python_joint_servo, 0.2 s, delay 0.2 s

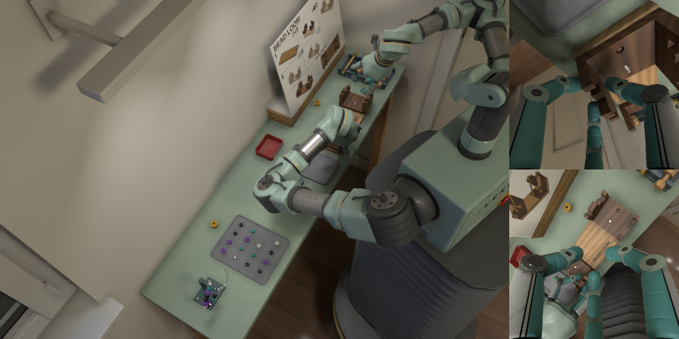R joints 95 45 -91 126 -140 102 26, 487 -175 196, 39 4 -92, -83 -42 -37, 32, tips 0 -24 147, 21 12 146, -21 12 146. L joints 60 19 -76 114 -154 96 79, 430 -57 53, 17 -39 -90, 94 35 3, 32, tips 0 24 147, 21 -12 146, -20 -12 146. Torso joints 386. Base. Camera -197 658 1309, 49 -27 -83, -62 -78 -11
right.servo_j([1.658, 0.785, -1.588, 2.206, -2.440, 1.774, 0.450])
right.gripper.move(0.032)
right.move_thumb(0.000, -0.024, 0.147)
right.move_index(0.021, 0.012, 0.146)
right.move_middle(-0.021, 0.012, 0.146)
left.servo_j([1.039, 0.333, -1.334, 1.991, -2.695, 1.672, 1.380])
left.gripper.move(0.032)
left.move_thumb(0.000, 0.024, 0.147)
left.move_index(0.021, -0.012, 0.146)
left.move_middle(-0.020, -0.012, 0.146)
torso.move(0.386)
base.move(0.000, 0.000, 0.000)

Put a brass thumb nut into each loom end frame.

right.servo_j([1.548, 0.698, -1.545, 1.998, -2.464, 1.753, 0.633])
right.move_index(0.020, 0.013, 0.147)
right.move_middle(-0.021, 0.012, 0.147)
left.servo_j([1.227, 0.408, -1.284, 2.165, -2.585, 1.865, 1.399])
left.gripper.move(0.033)
left.move_index(0.021, -0.012, 0.147)
left.move_middle(-0.021, -0.013, 0.146)
